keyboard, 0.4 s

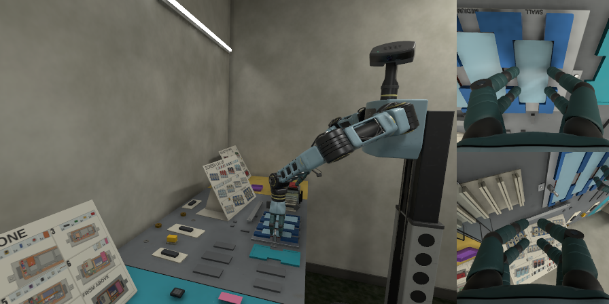R 378 360 1346, -64 75 -16, -28 -42 -86, 12, tips 19 -14 131, 19 14 131, -19 14 131, -19 -14 131. L 221 487 1014, 1 100 0, -30 0 -95, 41, tips 19 29 131, 19 -28 131, -19 -28 130, -19 28 131. Base. Camera 521, 0 15 99, 100 -2 0

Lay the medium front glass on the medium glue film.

R> d26 f17 w41 i12 l4 x1 L> a1 r57 i3 z17 thumb 0 11 0 index 0 -11 0 middle 0 -12 0 ring 0 11 0
